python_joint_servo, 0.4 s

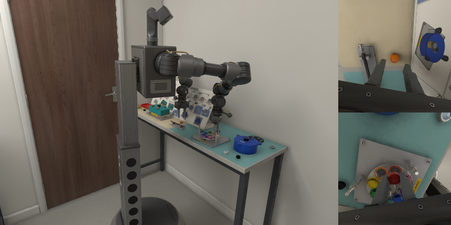R joints 85 12 -122 101 -59 -10 41, 445 -121 73, -1 -1 -100, -69 -73 1, 24. L joints 81 40 -122 121 -59 -25 78, 366 276 63, 0 0 -100, 100 4 0, 39. Torso joints 904. Base. Camera -310 -1300 639, 32 90 -30, 94 -34 1
right.servo_j([1.489, 0.216, -2.126, 1.768, -1.033, -0.178, 0.713])
right.gripper.move(0.024)
left.servo_j([1.406, 0.696, -2.134, 2.106, -1.032, -0.434, 1.363])
left.gripper.move(0.039)
torso.move(0.904)
base.move(0.000, 0.000, 0.000)

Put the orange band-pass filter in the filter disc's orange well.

right.servo_j([1.466, 0.213, -2.134, 1.742, -1.018, -0.192, 0.687])
right.gripper.move(0.014)
left.servo_j([1.406, 0.697, -2.134, 2.104, -1.031, -0.433, 1.361])
base.move(0.000, 0.000, 0.001)
